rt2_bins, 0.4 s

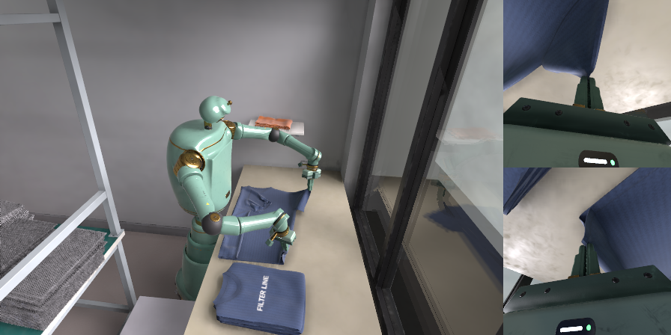R 528 -227 879, 15 23 -96, -96 26 -9, 2. L 573 285 915, 2 -19 -98, 64 76 -13, 2. Base. Camera 685 -1300 1877, -26 84 -47, 96 30 1

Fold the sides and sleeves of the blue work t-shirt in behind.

0 108 125 140 120 114 134 248 105 125 156 129 154 104 250 128 128 128
